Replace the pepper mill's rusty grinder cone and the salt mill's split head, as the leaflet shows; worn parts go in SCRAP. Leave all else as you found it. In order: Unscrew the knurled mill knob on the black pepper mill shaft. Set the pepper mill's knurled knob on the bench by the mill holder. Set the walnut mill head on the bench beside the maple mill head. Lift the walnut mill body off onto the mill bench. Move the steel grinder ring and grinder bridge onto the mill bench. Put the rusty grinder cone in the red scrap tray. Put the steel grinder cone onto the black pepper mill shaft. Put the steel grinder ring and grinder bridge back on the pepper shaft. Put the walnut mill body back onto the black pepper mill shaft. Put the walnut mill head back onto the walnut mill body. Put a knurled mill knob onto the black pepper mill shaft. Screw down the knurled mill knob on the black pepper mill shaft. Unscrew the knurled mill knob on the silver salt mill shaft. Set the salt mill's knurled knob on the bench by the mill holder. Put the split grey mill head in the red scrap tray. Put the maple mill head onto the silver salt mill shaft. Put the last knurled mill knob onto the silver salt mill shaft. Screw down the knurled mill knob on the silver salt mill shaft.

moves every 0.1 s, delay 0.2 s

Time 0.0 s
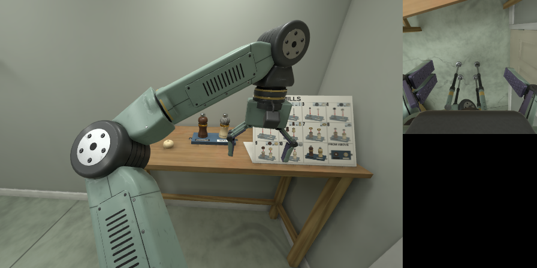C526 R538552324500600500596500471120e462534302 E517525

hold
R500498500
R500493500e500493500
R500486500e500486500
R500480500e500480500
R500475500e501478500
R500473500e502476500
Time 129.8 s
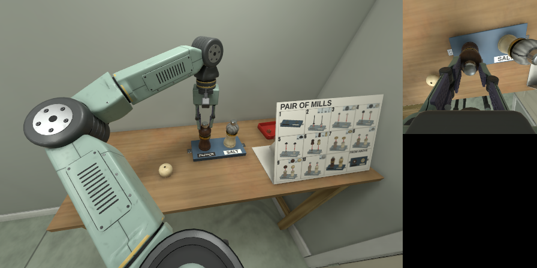C542 R505580357500600500600500507034e438542302 E491541

R500500500500444500500e500498499
R499500500500444500500e499501499
R500500500500444500500e499502500
R500500500500443500500e499502501
R500500500500445500500e500500500
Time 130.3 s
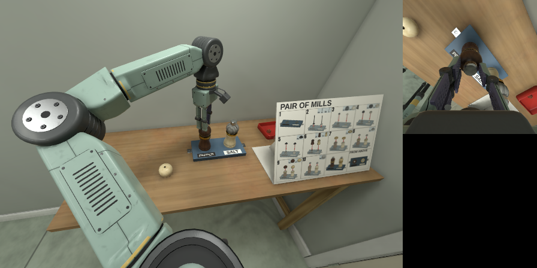C542 R505580357500600500554500584034e438539300 E491541

R500500500500445500500e499502500
R500500500500443500500e500501500
R500500500500443500500e500501501
R499500500500444500500e499502501
R500500500500443500500e500499499
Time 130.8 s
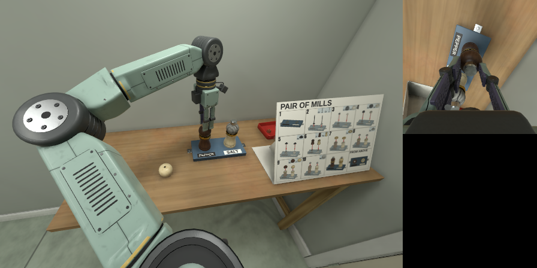C542 R505580357500600500445500584034e438539300 E491541

R500500500500444500500e501498499
R500500500500444500500e501497499
R500500500500444500500e500501501
R500500500500445500500e500500500
R500500500500444500500e500500500
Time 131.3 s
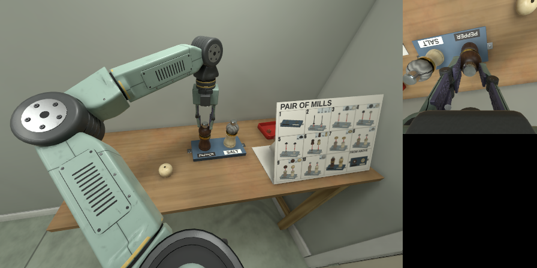C542 R505580357500600500400500494034e438539299 E491541

R500500500500443500500e500501501
R500500500500444500500e500500500
R500500500500444500500e500502502
R500500500500443500500e501496498
R500500500500448500500
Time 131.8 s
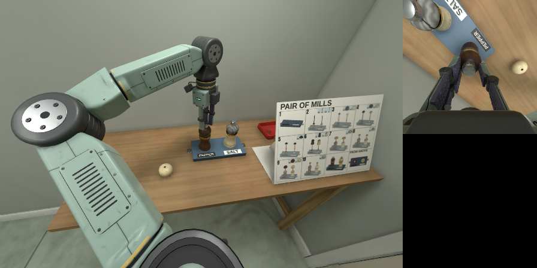C542 R505580357500600500455500411034e438539300 E491541

R500500500500467500500
R500499500500488500500
hold
R500500500500500499482
hold
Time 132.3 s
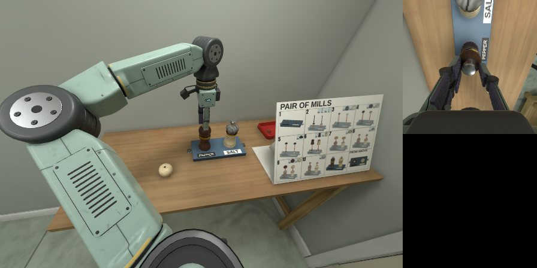C542 R505580357500600500514500401034e439535297 E491541

hold
hold
hold
hold
hold
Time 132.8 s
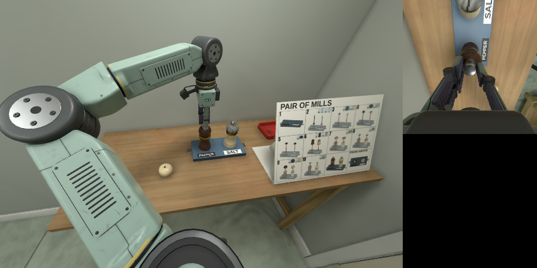C542 R505580357500600500514500401024e439535297 E491541

hold
R500500499500523501500
R500500499500547501500e496521513
R500500499500557500500
R500500499499556500500
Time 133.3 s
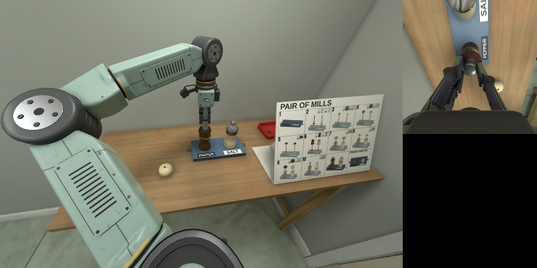C542 R505580357500600501491500400024e439536298 E491541

R500500499499557500500
R500500499500558500500e500513507
R500500499500557500500e500507503
R500500499500556500500e500502501
R500500499500557500500e500502501
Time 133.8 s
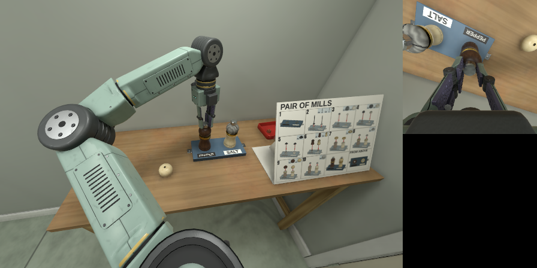C542 R505580358500600500415500448024e438547304 E491541

R500500499500558500500e500500500
R500500499500557500500e500500500
R500500499500557500500e500496498
R500500499500558500500
R499500499500558500500e500499499
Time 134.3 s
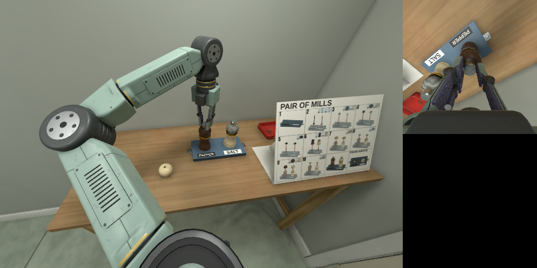C542 R505580358500600501417500555024e438548304 E491541

R499500499500558501500
R499500499500557501500e500498499
R499500499500557500500e500500501
R499500499500556500500e500497499
R499500499500557501500e500502501
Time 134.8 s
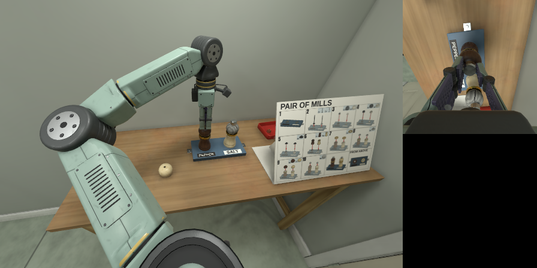C542 R505580358500600500497500600024e438548304 E491541

R499500499500557501500e500499499
R499500499500556501500e500498499
R499500499500558500500e500497498
R499500499500557500500e500501500
R499500499500557500500e500499500
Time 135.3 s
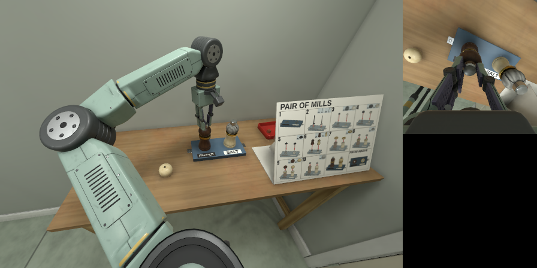C542 R505580358500600500590500544024e437548305 E491541

R499500499500556500500
R500500499500554500510
R500500499500533500500
R500500500500513500500
hold
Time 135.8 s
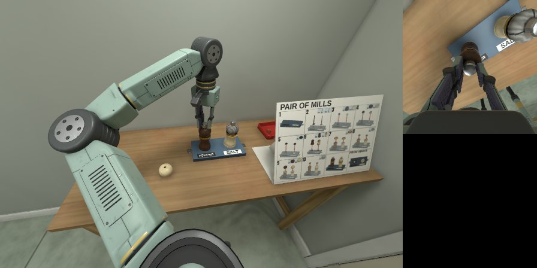C542 R505580357500600500586500449028e438551306 E491541

R500500500500496500500
R500500500500477500500e500489494
R500500500500456500500
R500500500500446500500
R500500500500444500500
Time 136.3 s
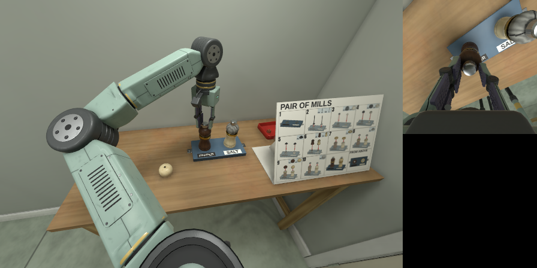C542 R505580357500600500594500466034e438550306 E491541

R500500500500444500500
R500499500500443500500
R500500500500444500500e501490494
R499500500500443500500e499500499
R499500500500445500500e499500499
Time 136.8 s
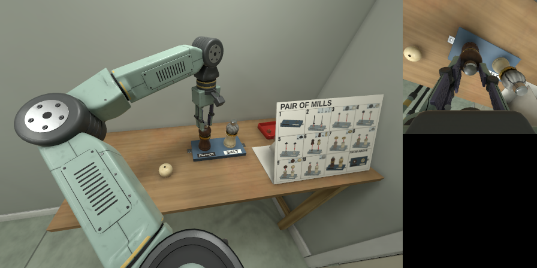C542 R505580357500600500577500564034e438540300 E491541

R500500501500444500500e499502501
R500500500500444500500e500500500
R500500500500444500500e500501500
R500500500500444500500e499503501
R500500500500444500500e500500500
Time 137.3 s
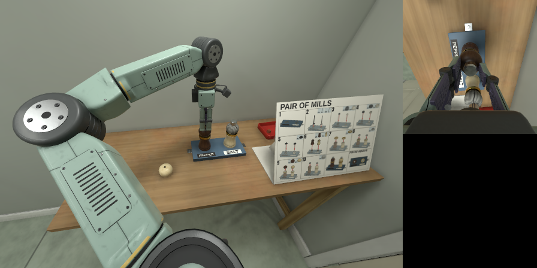C542 R505580357500600500484500599034e438539300 E491541

R500500500500444500500e500498499
R500500500500443500500e500497498
R500500500500443500500e500501501
R500500500500443500500e500500500
R500500500500444500500e500501500
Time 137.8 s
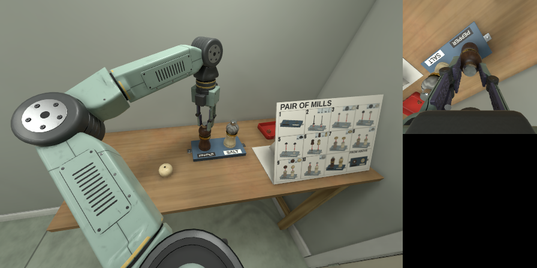C542 R505580357500600500406500535034e438539300 E491541

R500500500500443500500e500502501
R500500500500443500500e500500500
R500500500500444500500e500501501
R500500500500444500500e500500500
R500500500500445500500e500501501
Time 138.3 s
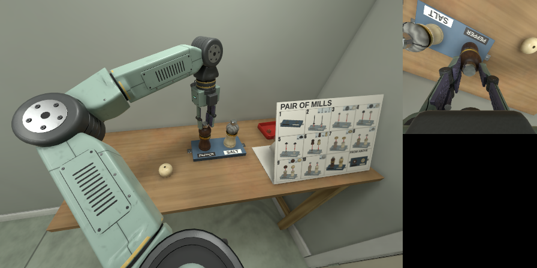C542 R505580357500600500423500436034e438539300 E491541

R500500500500443500500
R500500500500448500500e502491495
R500500500500467500500
hold
R500500500
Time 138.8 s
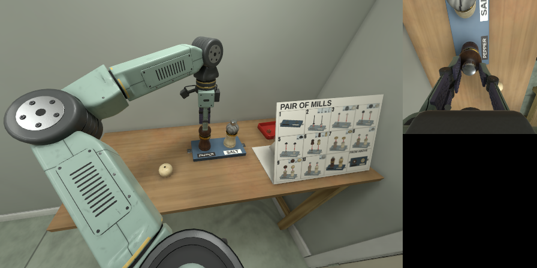C542 R505580357500600501503501400034e439537299 E491541

R500499500500500500482
hold
R500500500
hold
hold
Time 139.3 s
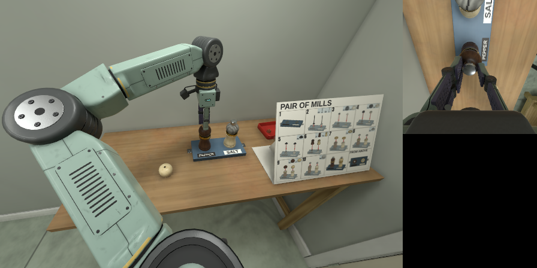C542 R505580358500600500514500401025e439536298 E491541

hold
hold
hold
R500500499500523500500
R500501499500546500500e496522512
R500501499499557500500
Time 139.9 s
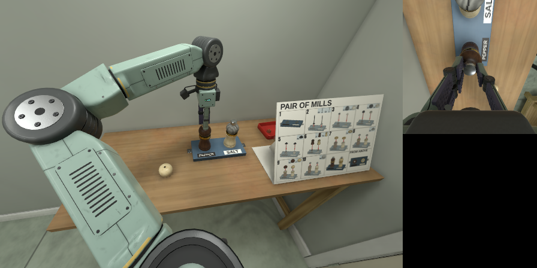C542 R505580358500600500514500401024e439536298 E491541

R500500499499556500500
R500501499500557500500
R500501499500557500500e499508504
R500501499499558500500e500503502
R500501499499556500500e499500499
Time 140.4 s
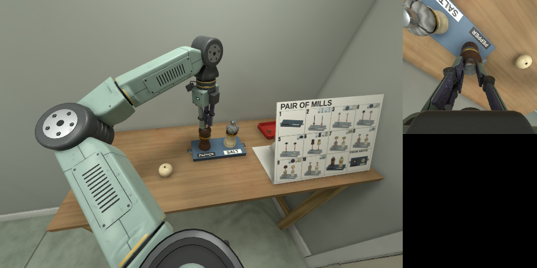C542 R505580358500600501428500431024e438547304 E491541

R500500499499556500500e500502501
R500501498500558500500e499500499
R500501498500558500500e499502500
R500501498499558500500e500500500
R500500499499557500500e500502501
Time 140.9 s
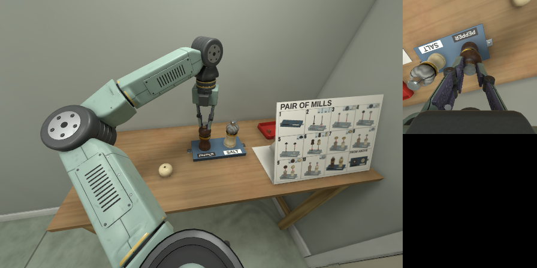C542 R505580358500600501404500527024e438548304 E491541

R499500499499557500500e500500500
R499500499500557500500e500497498
R499500498500556500500e500499499
R499501499500557501500e500499500
R499501499500558501500e500501501
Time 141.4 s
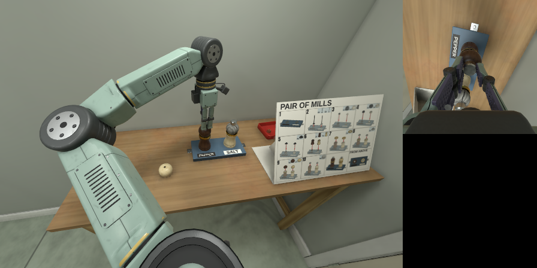C542 R505580358500600500466500594024e437548304 E491541

R499500499500557500500e500500500
R499500499500558500500e500501500
R499500499500558500500e500499500
R499500499500558500500e500501501
R499500499500558500500e500500500
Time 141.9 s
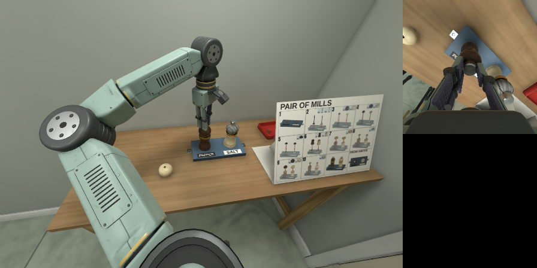C542 R505580358500600500571500570024e437548304 E491541

R499500499500558501500e500501500
R499500499500557501500e500506503
R499500500500554500500e500501501
R499501500500534500500
R500500500500514500500
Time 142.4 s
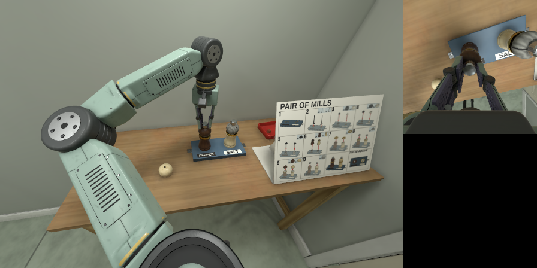C542 R505580357500600500596500473025e437549305 E491541

hold
hold
R500500499500500500516
hold
hold
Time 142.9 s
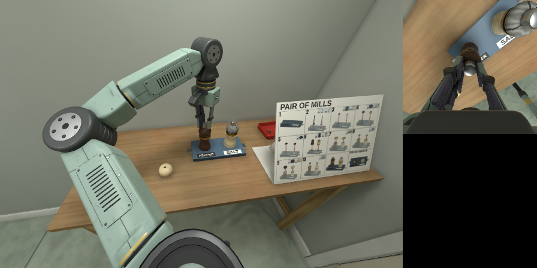C542 R505580357500600500584500445024e437549305 E491541

hold
hold
hold
R500499501
R500490501
R503480500500501500500
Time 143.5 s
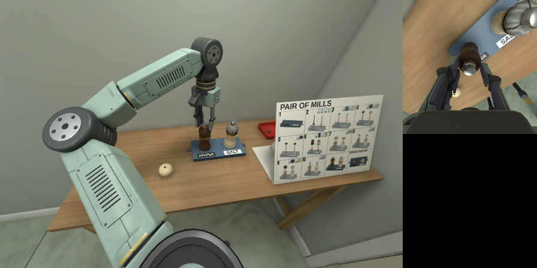C542 R505580357500600500584500445040e437549305 E491541

R515476501500503500500
R528480504500504500500
R540488506500505501500e531486518
R546494507500506501500e535488520
R548501507500506500500
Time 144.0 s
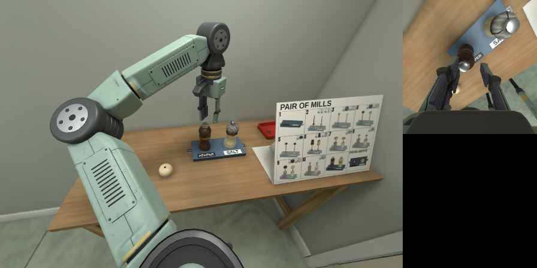C542 R511572358501600500582500443040e443544308 E491541

R544508506500506499500
R530516504501505499500
R516521503
R505521501500501500500
R501517500
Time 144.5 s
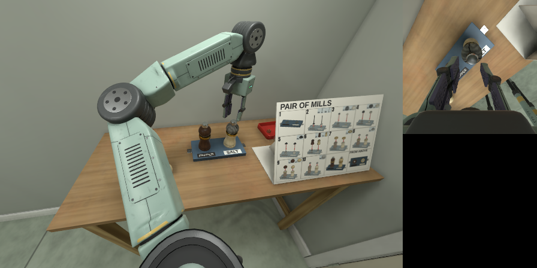C542 R533573361500600500575500434040e460542318 E491541

R500509500
hold
hold
R500500500500500500476
hold
hold
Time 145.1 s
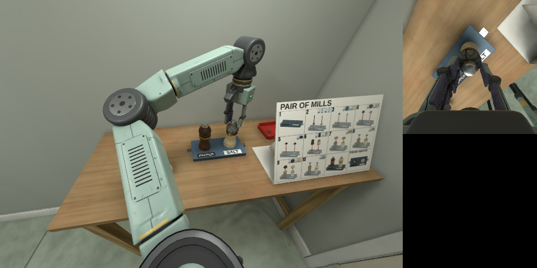C542 R535580362500600500575500434040e459546320 E491541

hold
hold
hold
hold
hold
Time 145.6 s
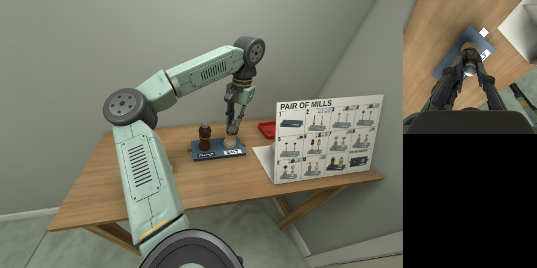C542 R535580362500600500575500434024e459546320 E491541

hold
R500500500500500500490
hold
hold
hold
hold
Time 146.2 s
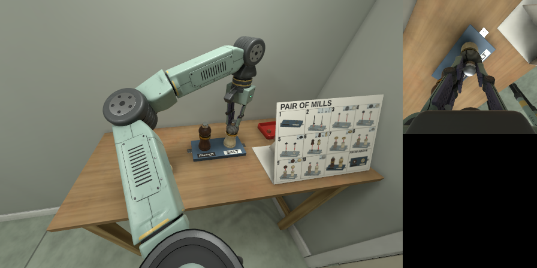C542 R535580362500600500575500434024e459546320 E491541

R500500500500477500500
R500500500500454500500
R500500499500445500500e499480489
R500500499500444500500e499487492
R500500499500443500500e500494497
R500500499500443500500e500500500
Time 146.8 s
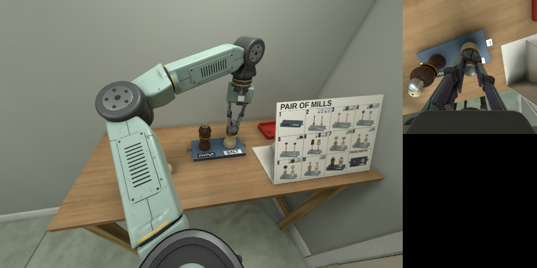C542 R535581362500600500600500491024e459541317 E491541

R500500499500444500500e500499499
R500500499500444500500e500500500
R500500499500443500500e500499500
R500500499500445500500e500504503
R500500499499445500500
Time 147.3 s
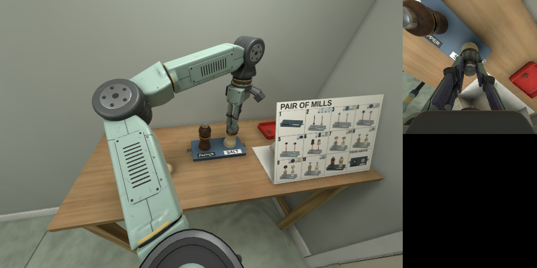C542 R535580362500600500556499583024e459539316 E491541

R500500499499444500500e501502501
R500500499500444500500e500500500
R500500499499444500500e501503502
R500500499499443500500e501498499
R500500499499444500500e500502501
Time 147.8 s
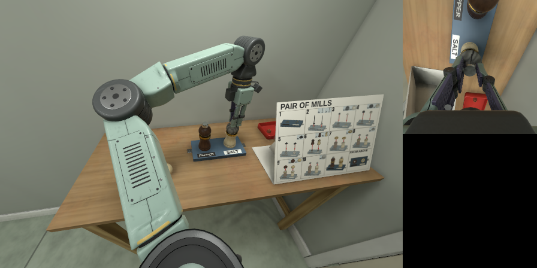C542 R535580362500600500458500591024e459539316 E491541

R500500499499444500500e500499500
R500500499499444500500e500502502
R500500499500445500500e501499500
R500500499500444500500e500502501
R500500499500443500500e500499499
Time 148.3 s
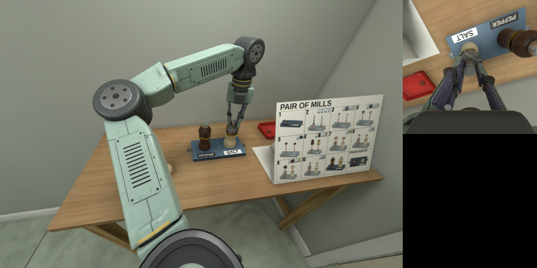C542 R535581362500600500400500510024e459539317 E491541

R500500500499443500500e500502501
R500500500500444500500e500498499
R500500500500444500500e499501500
R500500500500444500500e499498498
R500500500500448500510
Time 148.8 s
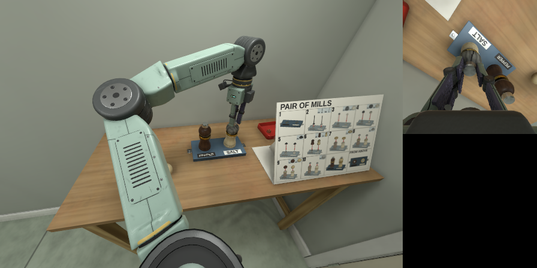C542 R535580362500600500442500418024e459539316 E491541

R500500500500467500500
R500500500500488500500
hold
R500499500500504500500
R500499500500523500500
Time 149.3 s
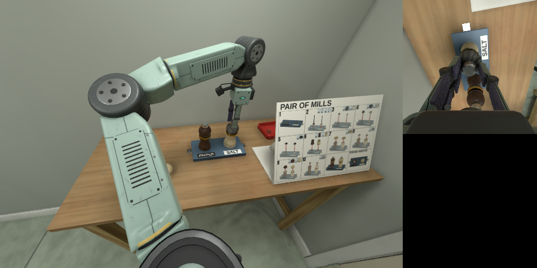C542 R535580362500600500499500400034e460536315 E491541

R500500500500544500500
R500501500500555500500e498521511
R500501500500556500500
R500500500500555500500
R500500500500556500500
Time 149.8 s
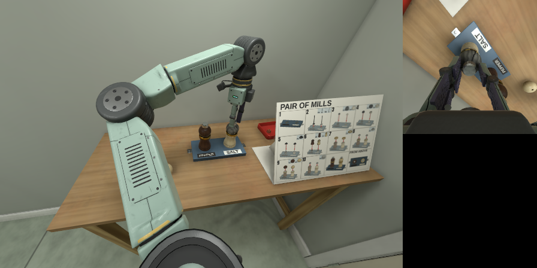C542 R535580362500600500439500421034e459541318 E491541

R500500500500557500500
R500500500500556500500e501504502
R500500500500556500500
R500500499500555500500e500498499
R501501500500557500500
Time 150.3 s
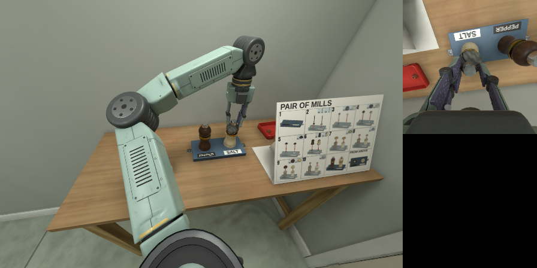C542 R535580362500600500401500512034e459548321 E491541

R500500500500557500500e500498499
R500500500500556500500e500498499
R500500500500555500500e500500500
R500500500500557500500e500499500
R500500500500557500500
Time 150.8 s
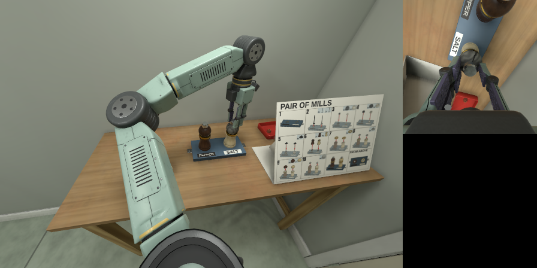C542 R535580362500600500460500592034e459548321 E491541

R500500500500556500500e500498499
R500500500500557500500
R500499500500556500500e500498499
R500500500500555500500e499498499
R500500500500555500500e499501500
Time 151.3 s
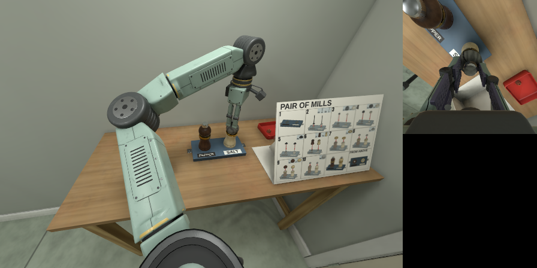C542 R535580362500600500560500580034e460549321 E491541

R500501500500556500500e499499499
R500501500500556500500
R500500500500556500500e500498499
R500500500500557500500
R500499500500553500500e501506503
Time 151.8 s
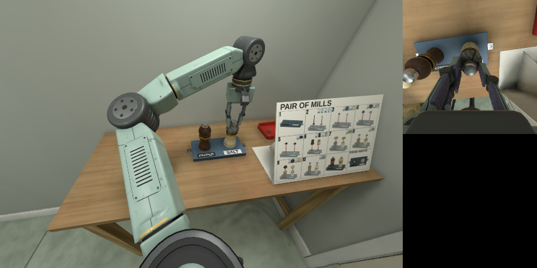C542 R535580362500600500599500490034e459549321 E491541

R501500500500533500500
hold
hold
R499500500500500500482
hold
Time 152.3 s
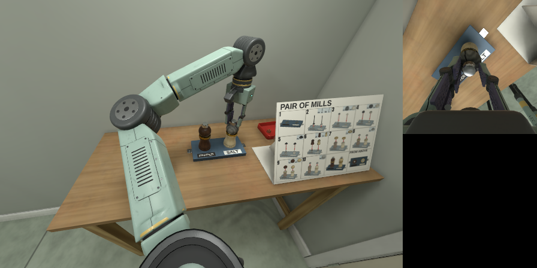C542 R535580362500600500575500434034e460551322 E491541

R500500500
hold
hold
hold
hold
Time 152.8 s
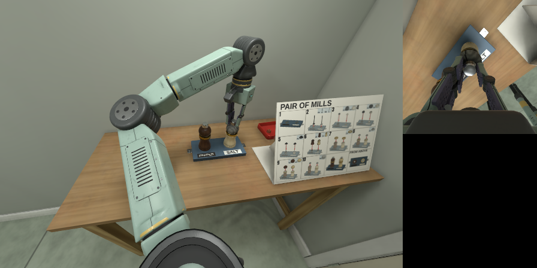C542 R535580362500600500575500434025e460551322 E491541

hold
R500500500500476500500
R500500500500453500500
R500500500500445500500
R500500500500443500500
R500500500500445500500e499481490
